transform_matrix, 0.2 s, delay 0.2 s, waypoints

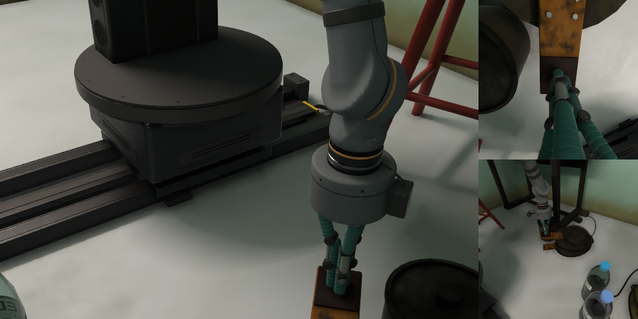R 613 -95 160, 0 1 -100, 0 -100 -1, 2. Camera 1009 -527 727, -70 47 -54, 56 83 0
matrix: 1.000 0.000 -0.001 0.613 0.000 -1.000 0.007 -0.095 -0.001 -0.007 -1.000 0.160; gripper: 0.002

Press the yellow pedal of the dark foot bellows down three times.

matrix: 1.000 0.000 0.000 0.606 0.000 -1.000 0.000 -0.088 0.000 0.000 -1.000 0.102; gripper: 0.000
